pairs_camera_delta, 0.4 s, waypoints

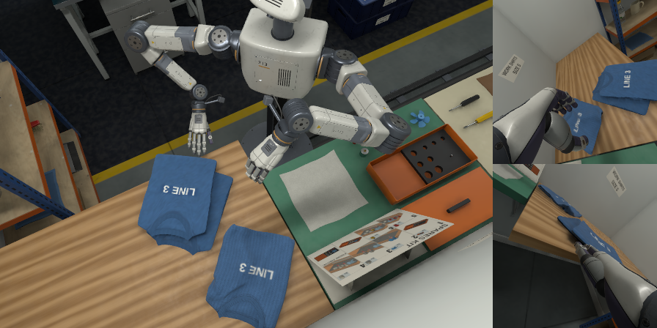R -192 -105 1626, 3 67 74, -2 74 -67, 29, tips 56 104 74, 27 143 97, 4 153 102, -18 145 97, -40 123 85. L 48 4 1082, 4 43 90, 80 -55 23, 60, tips 15 -9 124, 21 -84 126, 4 -84 125, -12 -84 122, -27 -87 110. Base. Camera 2201, -4 -42 -91

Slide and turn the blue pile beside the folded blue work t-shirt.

R: position x=-3 y=+14 z=-5 rotation rx=+0.0 ry=-0.1 rz=+0.0 grip=+1 thumb thumb_x=+0 thumb_y=+0 thumb_z=+0 index index_x=+0 index_y=+0 index_z=+1 middle middle_x=+0 middle_y=+0 middle_z=+0 ring ring_x=+0 ring_y=+0 ring_z=+0 | L: position x=+0 y=-1 z=+0 grip=+1 thumb thumb_x=+0 thumb_y=+0 thumb_z=+0 index index_x=+0 index_y=+0 index_z=+0 middle middle_x=+0 middle_y=+0 middle_z=+0 ring ring_x=+0 ring_y=+0 ring_z=+0 | base forward=+0 left=+0 turn_left=+0.0
